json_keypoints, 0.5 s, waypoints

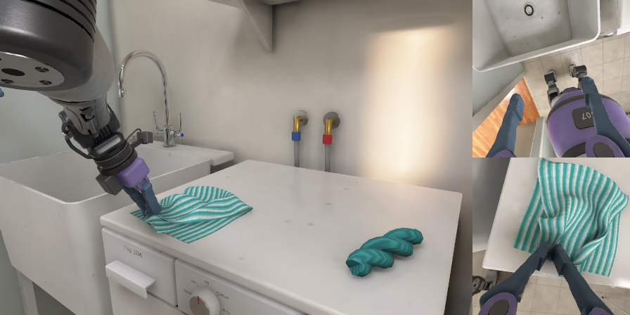R 485 -311 25, 47 -2 -88, -5 -100 0, 2. L 375 93 252, 0 0 -100, 0 -100 0, 100. Camera 107 -800 273, 78 58 -24, 59 -81 -2
{"right": {"points": [428.9, -308.2, 130.5, 485.6, -299.9, 24.5, 484.5, -321.9, 24.5]}, "left": {"points": [375.3, 92.8, 372.0, 375.3, 32.7, 252.0, 375.4, 152.7, 252.0]}}

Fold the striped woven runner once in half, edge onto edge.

{"right": {"points": [434.6, -300.2, 126.6, 492.4, -297.2, 21.0, 490.1, -317.0, 21.0]}, "left": {"points": [375.2, 92.6, 372.0, 375.2, 32.6, 252.0, 375.2, 152.6, 252.0]}}
